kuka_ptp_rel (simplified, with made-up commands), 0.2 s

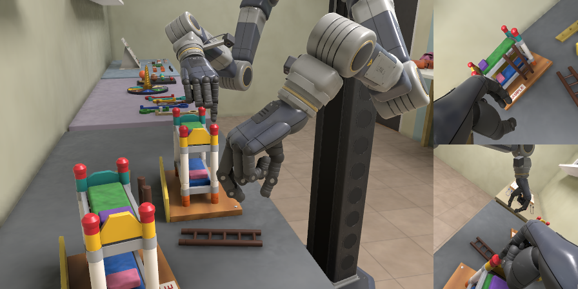R joints -30 37 -3 77 38 -79 -39, 451 176 224, -4 22 -97, 21 95 21, 0, tips 21 44 80, 17 47 124, 6 43 74, -10 40 66, -22 39 59. L joints 65 46 -41 71 53 -78 -40, 523 461 184, 0 0 -100, -96 29 0, 25, tips 15 -27 124, 23 -67 126, 7 -67 125, -10 -40 66, -21 -39 59. Torso joints 633. Base. Camera 796 898 426, -42 -85 -32, -90 44 -1

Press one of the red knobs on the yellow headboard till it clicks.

R: PTP_REL {A1 0.02, A2 -1.24, A3 -0.02, A4 -0.62, A5 0.04, A6 1.57, A7 -0.92}
L: PTP_REL {A1 -0.04, A2 0.03, A3 0.00, A4 -0.09, A5 0.01, A6 0.03, A7 -0.01}
L: GRIP(25.3)
